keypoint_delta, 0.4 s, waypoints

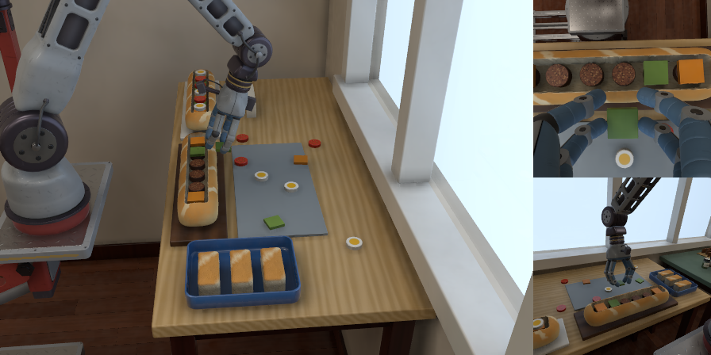R -121 656 1202, -35 94 -3, -9 0 100, 32, tips 18 -24 146, 18 24 147, -18 26 147, -18 -25 147. Base. Camera 779, 0 54 84, 100 0 0

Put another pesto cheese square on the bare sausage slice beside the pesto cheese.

R438511496512504504513504495t500500500i500500500m500499500r500501500
